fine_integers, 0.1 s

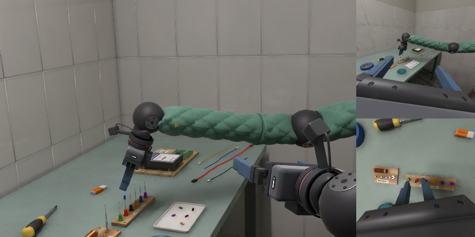R 996 274 930, 34 17 -92, 45 -89 0, 28. L 487 511 1132, 73 -68 -7, -68 -71 -19, 110. Camera 275 1158 1374, 50 -83 -22, -86 -51 -4
99616,27425,92955,-29120,-6934,-5750,2800,48713,51110,113193,18373,-9286,18459,11000

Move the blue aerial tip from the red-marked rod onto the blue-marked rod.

99531,27486,92056,-29117,-6938,-5750,2800,48706,51119,113197,18372,-9299,18470,11000
